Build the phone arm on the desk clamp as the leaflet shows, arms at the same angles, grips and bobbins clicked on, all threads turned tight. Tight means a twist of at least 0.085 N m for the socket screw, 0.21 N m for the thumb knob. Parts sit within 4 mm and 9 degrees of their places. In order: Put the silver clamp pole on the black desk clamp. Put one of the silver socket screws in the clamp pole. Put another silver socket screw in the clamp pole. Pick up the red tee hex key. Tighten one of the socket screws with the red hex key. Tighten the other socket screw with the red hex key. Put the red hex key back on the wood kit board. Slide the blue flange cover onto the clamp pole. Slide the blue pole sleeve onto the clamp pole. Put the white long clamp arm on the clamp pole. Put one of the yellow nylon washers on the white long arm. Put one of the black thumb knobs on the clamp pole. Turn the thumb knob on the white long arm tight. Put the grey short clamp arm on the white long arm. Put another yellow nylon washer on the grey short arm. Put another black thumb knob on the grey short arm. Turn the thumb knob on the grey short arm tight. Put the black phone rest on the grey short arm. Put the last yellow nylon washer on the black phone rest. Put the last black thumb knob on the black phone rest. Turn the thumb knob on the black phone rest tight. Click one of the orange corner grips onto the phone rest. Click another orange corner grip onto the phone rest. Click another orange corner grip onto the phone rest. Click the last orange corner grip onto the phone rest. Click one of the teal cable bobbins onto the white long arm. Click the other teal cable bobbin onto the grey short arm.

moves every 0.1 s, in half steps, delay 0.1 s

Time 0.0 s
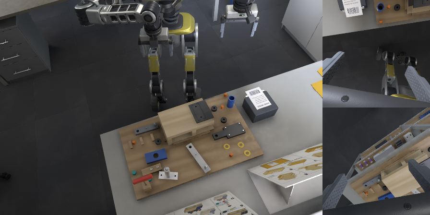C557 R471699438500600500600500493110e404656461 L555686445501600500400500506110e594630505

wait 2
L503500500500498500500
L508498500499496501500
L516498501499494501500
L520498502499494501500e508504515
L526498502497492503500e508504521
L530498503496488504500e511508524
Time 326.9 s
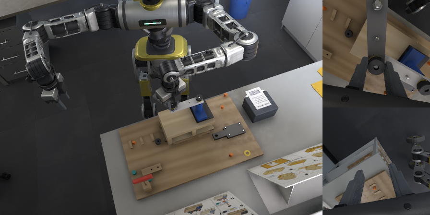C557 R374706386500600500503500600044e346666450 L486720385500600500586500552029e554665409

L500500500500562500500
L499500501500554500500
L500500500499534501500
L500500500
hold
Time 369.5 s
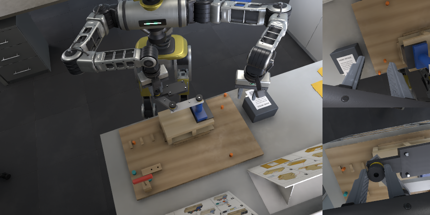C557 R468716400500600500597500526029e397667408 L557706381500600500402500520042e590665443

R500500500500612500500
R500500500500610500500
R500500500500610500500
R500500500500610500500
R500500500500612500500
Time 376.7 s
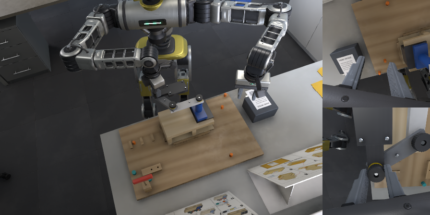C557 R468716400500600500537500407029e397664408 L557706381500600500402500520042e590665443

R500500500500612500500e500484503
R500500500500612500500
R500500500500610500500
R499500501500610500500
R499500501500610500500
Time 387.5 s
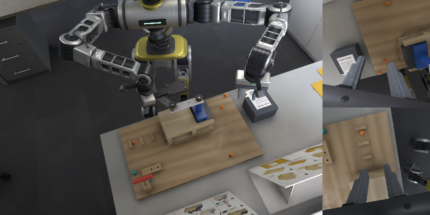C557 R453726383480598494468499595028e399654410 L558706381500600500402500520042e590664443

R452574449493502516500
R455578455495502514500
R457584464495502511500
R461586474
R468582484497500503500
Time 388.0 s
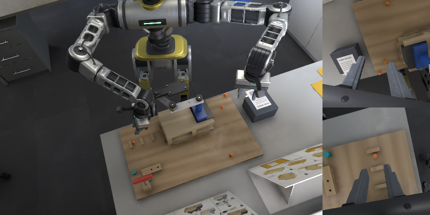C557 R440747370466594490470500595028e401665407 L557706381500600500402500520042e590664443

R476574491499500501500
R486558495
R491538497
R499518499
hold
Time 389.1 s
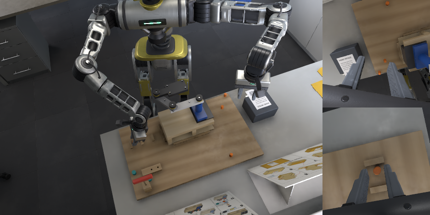C557 R435768368466593489470500595028e402678406 L557706381500600500402500520042e590664443

R500516500
Re507498498
hold
hold
hold
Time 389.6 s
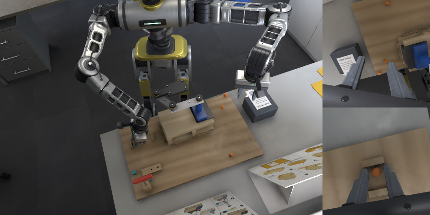C557 R434772368466593489470500595028e404680406 L557706381500600500402500520042e590665443

R500500500500500500472
hold
hold
hold
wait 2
R501488501
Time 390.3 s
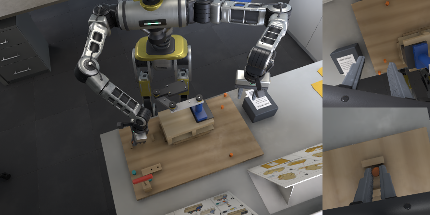C557 R435772368466593489470500595013e404680406 L557706381500600500402500520042e590665443

R506474503
R513452504
R519434507
R526418508
R531408510
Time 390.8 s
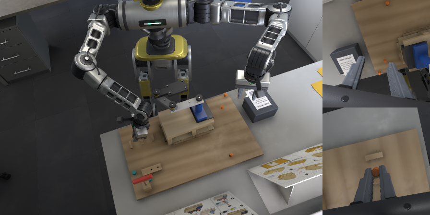C557 R437762369466593489470500595012e403673406 L557706381500600500402500520042e590665443

R536404512
R536404512
R536404512
R537404513
R540412519500496500500
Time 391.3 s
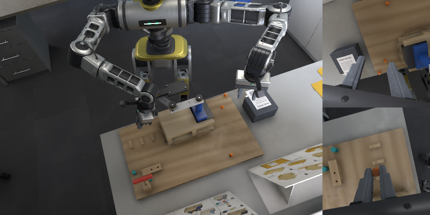C557 R447734372466593489470500595013e405660408 L557706381500600500402500520042e590665443

R546422524500490500500
R556436537500482500500
R564448546500474500500
R569458555500470500500
R572462560501468501500
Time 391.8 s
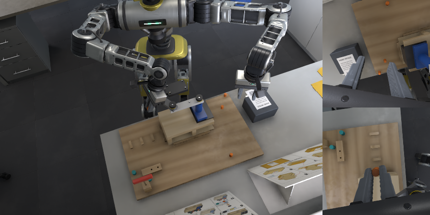C557 R462715381468593484455500589013e411649410 L557706381500600500402500520042e590665443

R574464562500466500500e549468516
R572466560500466500500e547472517
R565474553500470500500
R554486542500476500500
R535498527501484499500
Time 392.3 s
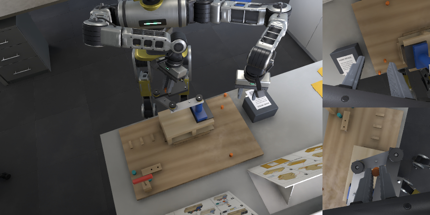C557 R481707397474593475431500572013e424642414 L558706381500600500402500520042e590665443

R520504516501490499500
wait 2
R500500500
hold
R500502500
R496504499
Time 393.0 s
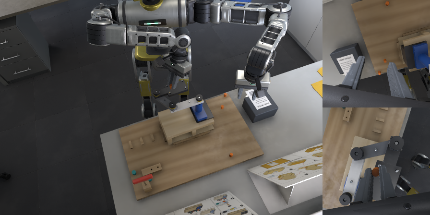C557 R485707400476593474427500568013e427642415 L557706381500600500402500520042e590665443

R490508499
R490518499
R491528497499500501500
R496530499
R499528501
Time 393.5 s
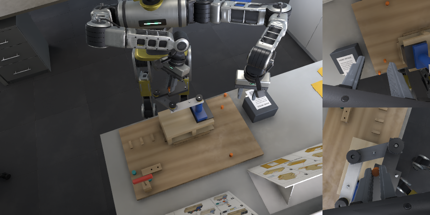C557 R483712399475593473427500568013e426643414 L557706381500600500402500520042e590665443

R499524501
R500522500
R500518500
R500518500
hold
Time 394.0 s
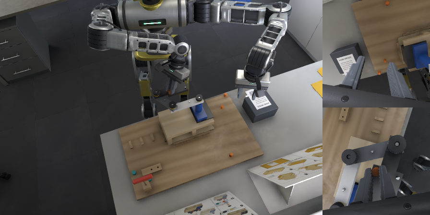C557 R483716400475593472427501568013e427646413 L557706381500600500402500520042e590665443

hold
R500510500
R500504500
R500498500
R500494500
hold
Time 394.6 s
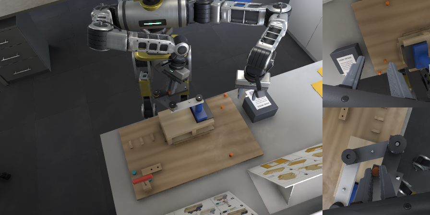C557 R483716400475593473426500568013e427646413 L558706381500600500402500520042e590665443

R500494500
hold
hold
R500494500500500500515 L498512493500498500487
R500490500 L495528485500496500500
R500480500 L491550472500492500500
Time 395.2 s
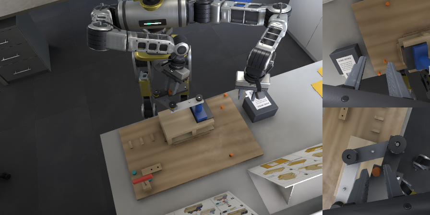C557 R483715399476593474427500568028e427646413 L557708380500600500402500519028e590665443

R497468500 L488566461500490500500
R486454498500504500500 L485578455500486500500
R470448497501510499500 L484584452499486499500
R445460495504518496500 L484586450499486499500
R421476491504524493500 L484588450500486500500e468520456
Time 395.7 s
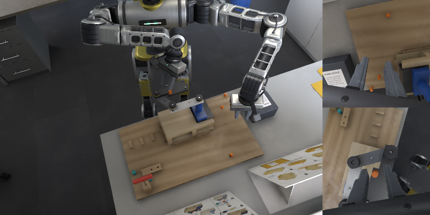C557 R478704399475594475430500571028e422641415 L554727369501600500400501509029e586669434

R403492489504530493500 L483588448500484500500
R394502488505534491500 L483586448497484500500
R391506488505534491500 L484588450497484500500
R392506489505534491500 L484586450499486501500
R394504488507534493500 L486580457500488500500
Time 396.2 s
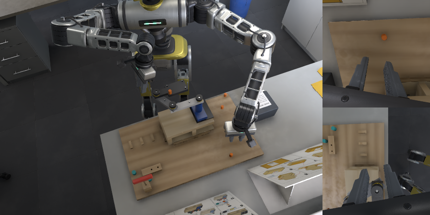C557 R451703396478597486454502589028e396640417 L549751355500600501400500494029e575678421

R394504488507534493500 L489570465499490499500
R394504488504534493500 L492552476497492500500
R394504488503534491500 L495534485
R393504485501534490500 L498516493
R393504485501534490500 L499506499
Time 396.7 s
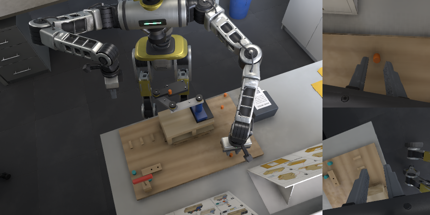C557 R422704393484599497484501599028e370646427 L547766348500600500401500487029e563687414

R393504485500534492500e435522560
R393504485498534490500
R396504485498534490500
R396504485500534492500
R401504486500532492500
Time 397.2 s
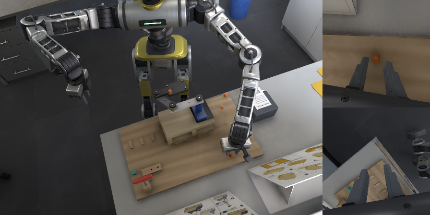C557 R393706389494600500516501599028e352654443 L547766348500600500401500487029e563688414

R409504486500528492500
R430502489500522494500
R455500493500516497500
R479500496499508499500
hold
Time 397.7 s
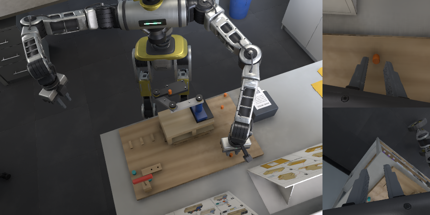C557 R375706386500600501536500593028e346660451 L547766348500600500401500487029e563688414

R500500500
hold
L500502500
L500512500
L500524500
L500530500
